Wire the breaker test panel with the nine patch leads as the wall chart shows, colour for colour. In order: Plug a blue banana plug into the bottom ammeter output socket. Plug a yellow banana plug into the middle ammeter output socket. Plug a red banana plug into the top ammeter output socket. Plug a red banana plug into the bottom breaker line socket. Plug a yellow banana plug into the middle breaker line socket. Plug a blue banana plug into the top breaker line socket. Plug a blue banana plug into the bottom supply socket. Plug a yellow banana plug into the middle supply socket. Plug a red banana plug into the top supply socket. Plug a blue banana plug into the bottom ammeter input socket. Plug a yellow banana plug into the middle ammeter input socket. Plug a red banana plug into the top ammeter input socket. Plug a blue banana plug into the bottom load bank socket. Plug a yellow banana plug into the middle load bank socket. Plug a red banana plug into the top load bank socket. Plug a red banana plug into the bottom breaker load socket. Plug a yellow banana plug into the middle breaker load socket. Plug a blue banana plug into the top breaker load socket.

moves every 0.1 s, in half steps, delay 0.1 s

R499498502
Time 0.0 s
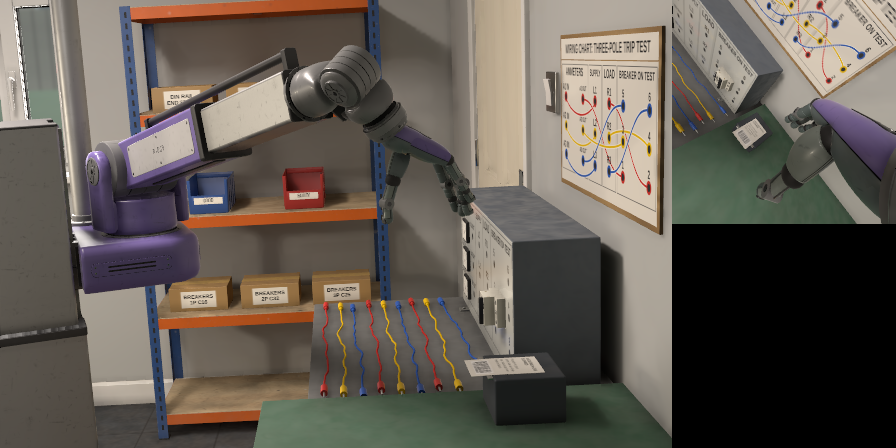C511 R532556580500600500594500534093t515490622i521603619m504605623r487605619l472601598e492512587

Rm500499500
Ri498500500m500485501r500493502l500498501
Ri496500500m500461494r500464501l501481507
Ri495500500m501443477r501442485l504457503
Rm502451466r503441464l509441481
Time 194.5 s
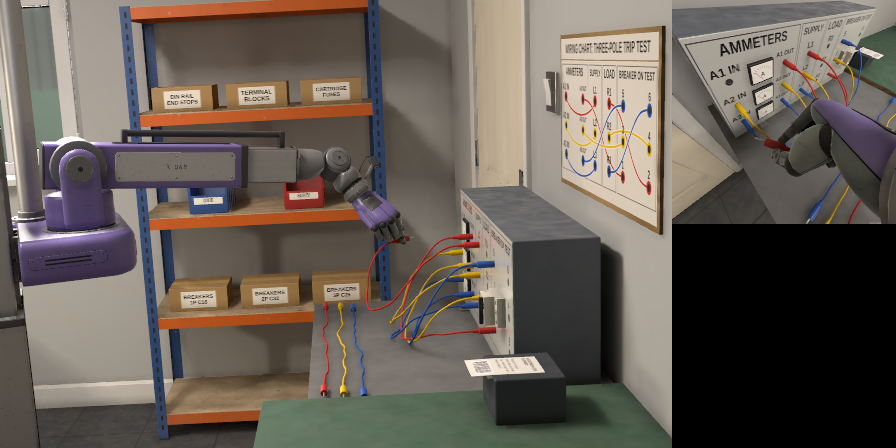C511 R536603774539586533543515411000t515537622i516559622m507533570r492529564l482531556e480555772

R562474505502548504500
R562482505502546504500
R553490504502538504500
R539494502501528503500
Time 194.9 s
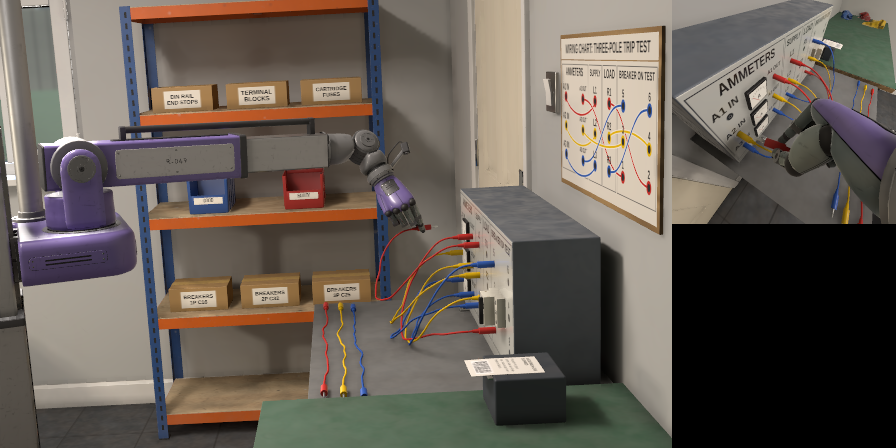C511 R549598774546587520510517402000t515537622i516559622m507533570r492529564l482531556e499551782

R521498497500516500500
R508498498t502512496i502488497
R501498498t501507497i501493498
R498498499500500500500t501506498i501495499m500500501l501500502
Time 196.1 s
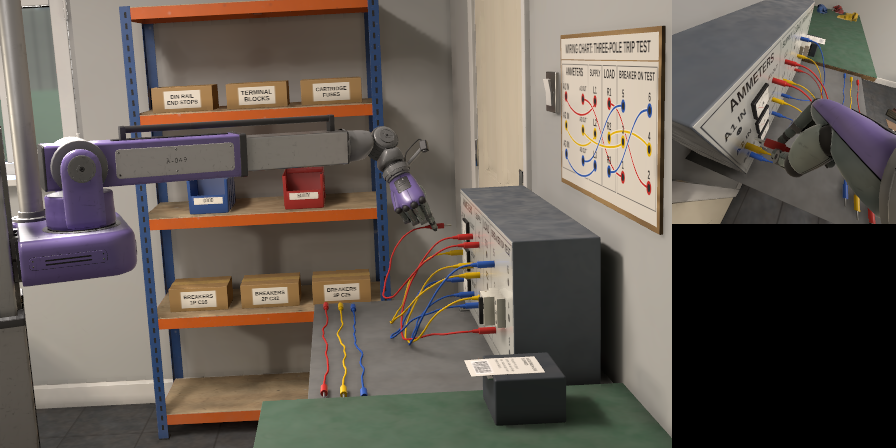C511 R553598774547587515500517401000t516536622i517559622m507533573r492530566l483531559e503551784

hold
hold
R513498499502502501500
R526498498
R533498498499504502500
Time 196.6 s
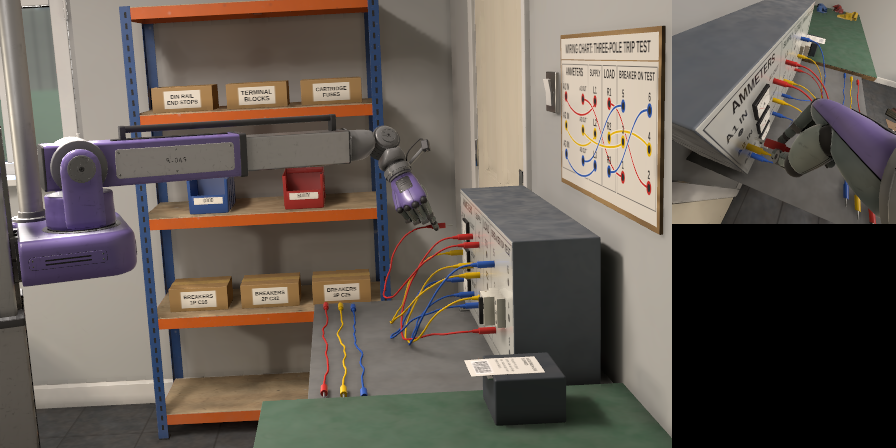C511 R556598774546587515499518402000t516536622i517559622m507533573r492530566l483531559e506551784

R528496497
R523496498500502500500
R514498497
R507498497
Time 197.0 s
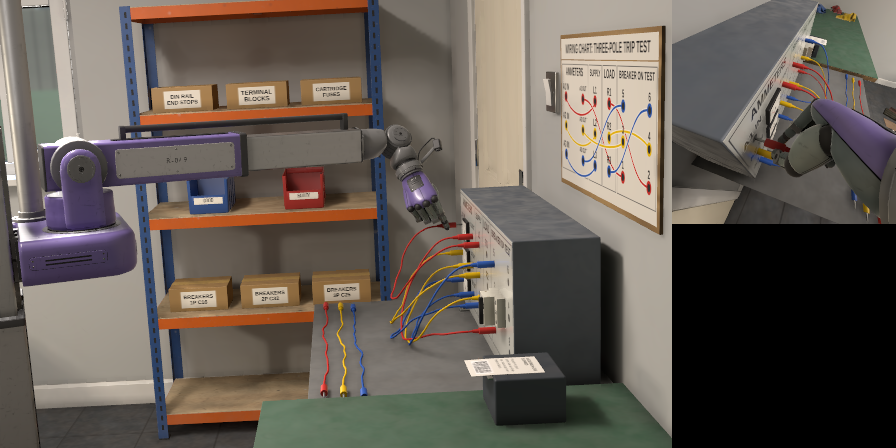C511 R561598774546588514498517402000t516536622i517559622m507533573r492530566l483531559e512551785

hold
hold
hold
R504498501t502509497i501493498m500500501r499500500l501500502
R509496501t502513495i501489497m499500500r500500499l501500501
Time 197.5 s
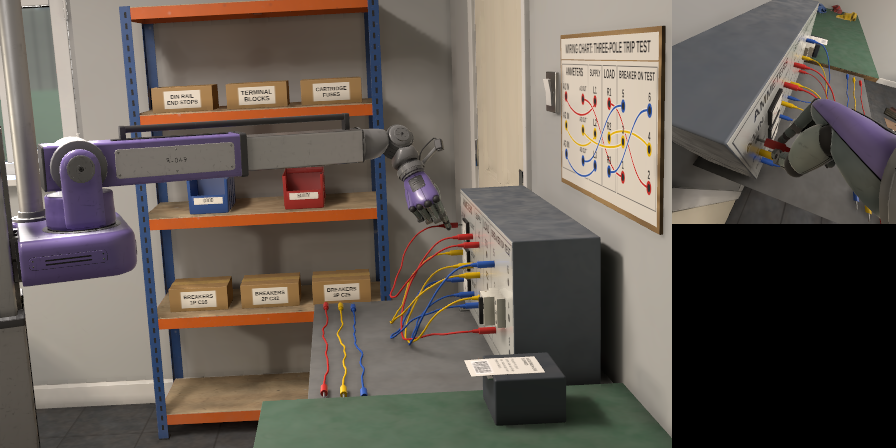C511 R561598774546587514498517402000t515536622i516559622m507533573r492530566l483531559e512551785

R512496500t503515494i502485495m500500498r500500498l501500500
R513498499t504518493i503482494l501500499
R514500500t505520491i504479492m500500498r499499497
R514500500t505523489i504476491l501500499
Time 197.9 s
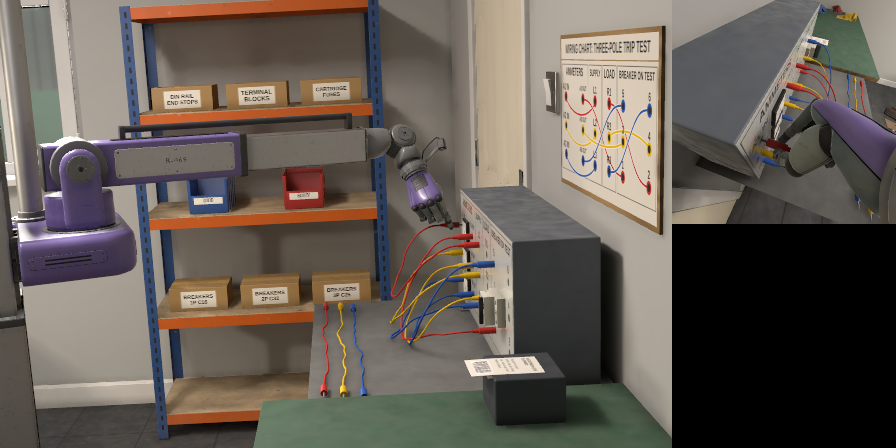C511 R564598775546588514498517402000t515537621i516559622m507533572r492529565l483531558e515551786

R514498500t506525488i504473489m500500499
R519498500t507527486i502469486
R519500500t509527486i505469486m500500499r500500499
R519500500
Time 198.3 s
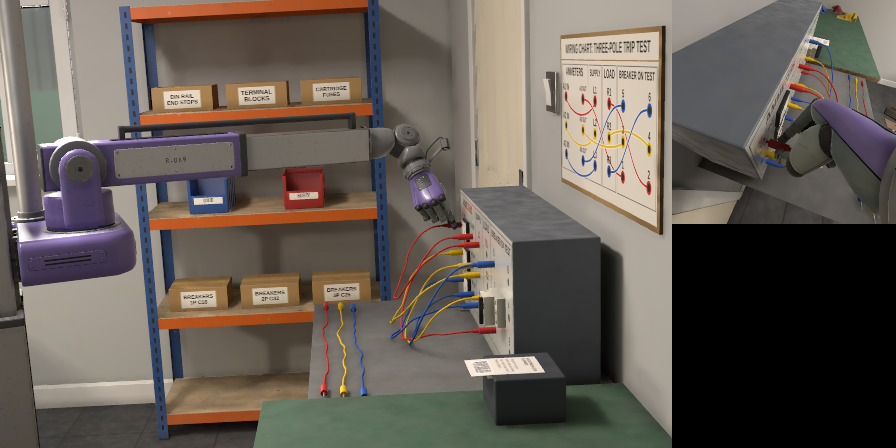C511 R565598775546588514497517402000t511539621i516560622m507533571r492529564l483530557e517551786

R516500501
R512500500
hold
Rt512527486
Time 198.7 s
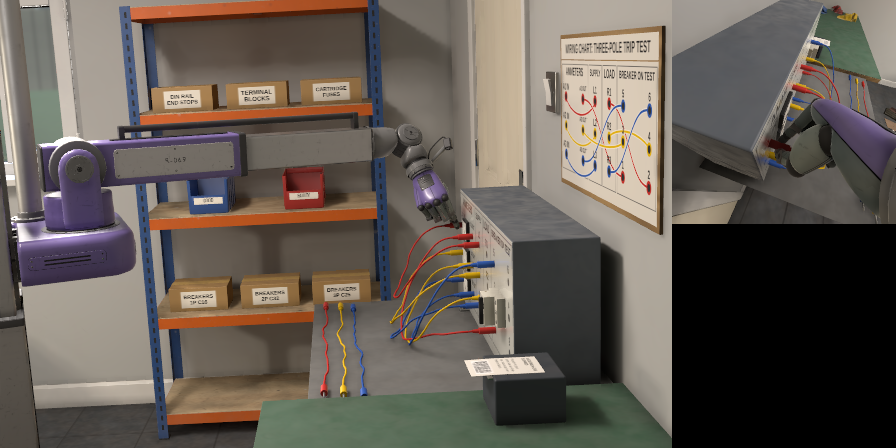C511 R566598775546588514497517402000t512539621i516560622m507533570r492529564l483530557e518551786

hold
R507500500
R501500498
R498500499
R496498499t511527486i506470487
R494498498
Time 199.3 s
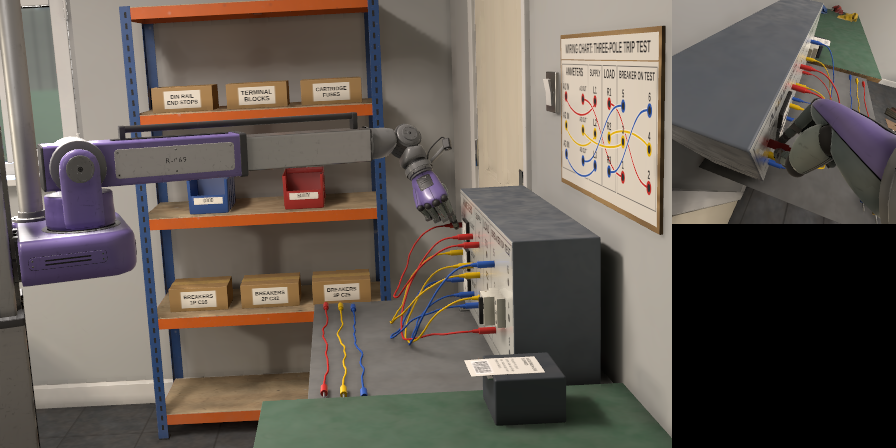C511 R566598775546588514498517402000t514538621i516559622m507533570r492529564l483530557e517551786

hold
hold
R498498499
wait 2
Rt505515494i502485495l501500500
